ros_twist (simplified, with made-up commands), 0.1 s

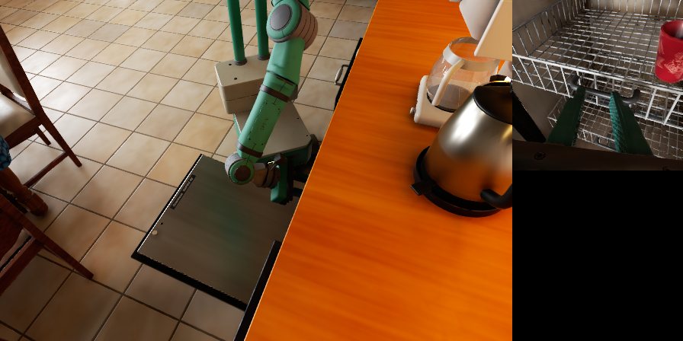R 692 -47 72, 21 85 -48, 93 -33 -18, 34. Camera 1195 -331 878, -62 11 -78, 25 96 -7

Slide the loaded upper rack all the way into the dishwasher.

twist: {linear: {x: 0.075, y: 0.096, z: 0.001}, angular: {x: 0.04, y: 0.03, z: 0.08}}
gripper: {position: 0.034}
